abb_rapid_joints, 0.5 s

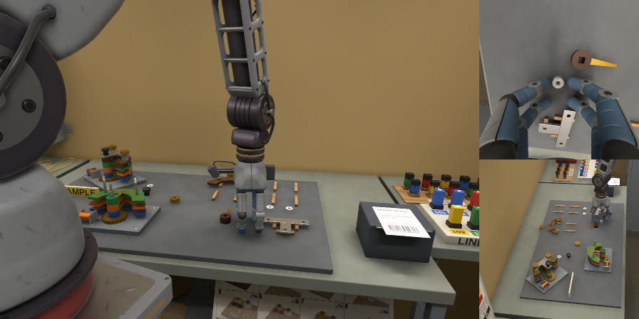R joints 9 45 119 -1 17 -34, 698 -73 27, -1 0 -100, 90 43 -1, 27, tips 18 -22 147, 18 21 146, -18 21 146, -18 -21 146. Torso joints 498. Base. Camera 84 -312 388, 87 38 -31, 40 -92 1
MoveAbsJ [8.8,45.3,118.6,-0.9,16.7,-33.6], vmax, fine, tool0;
g_MoveTo 26.8;
Set_thumb [18.0,-21.6,146.8];
Set_index [18.4,21.2,146.4];
Set_middle [-18.4,21.2,146.3];
Set_ring [-18.4,-21.3,146.4];
Set_torso [498.3];
Set_base [0.0,0.0,0.0];

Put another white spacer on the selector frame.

MoveAbsJ [8.8,45.3,118.6,-0.9,16.6,-33.5], vmax, fine, tool0;
g_MoveTo 0.5;
Set_thumb [18.0,-13.1,146.8];
Set_index [18.4,12.6,146.5];
Set_middle [-18.4,13.9,146.3];
Set_ring [-18.4,-13.0,146.4];
Set_base [0.0,0.1,0.0];
